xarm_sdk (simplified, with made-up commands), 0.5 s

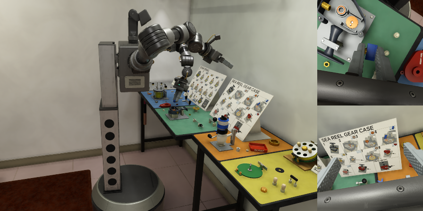R 493 -384 436, 84 19 -50, 17 -98 -9, 110. L 352 35 102, -38 -18 -91, -42 91 0, 19. Base. Camera -48 -1564 642, 16 93 -34, 99 -16 2
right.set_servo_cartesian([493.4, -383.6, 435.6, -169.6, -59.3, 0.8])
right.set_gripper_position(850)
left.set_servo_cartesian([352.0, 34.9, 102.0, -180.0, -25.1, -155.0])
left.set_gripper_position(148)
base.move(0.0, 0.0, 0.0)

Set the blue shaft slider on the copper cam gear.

right.set_servo_cartesian([493.3, -383.7, 435.7, -169.4, -59.3, 0.7])
left.set_servo_cartesian([327.4, -25.0, 91.4, -180.2, -25.1, -171.5])
left.set_gripper_position(0)
